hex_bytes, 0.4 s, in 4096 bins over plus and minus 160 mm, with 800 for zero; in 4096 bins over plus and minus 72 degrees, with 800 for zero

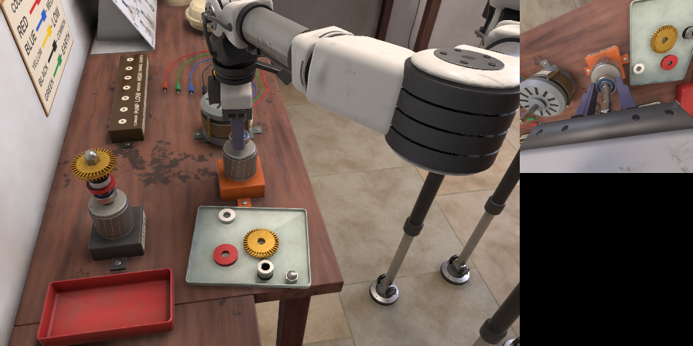R -35 481 592, 0 100 0, 7 0 -100, 34. Camera 609, 1 70 72, 100 -1 0

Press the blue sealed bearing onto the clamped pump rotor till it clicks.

7FD80687B800800800FFF
